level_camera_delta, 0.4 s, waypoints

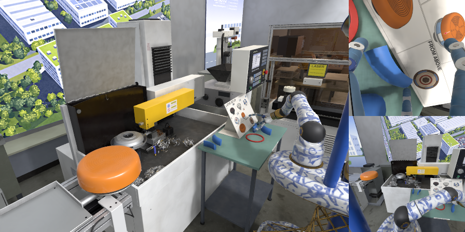R 659 760 1644, -73 55 42, 20 -41 89, 134, tips 0 -76 148, 64 37 149, -65 37 149. Base. Camera 947, -1 38 93, 100 4 0

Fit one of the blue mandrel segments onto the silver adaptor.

R488516507500500500508t500498499i504503498m496503498 B500500500
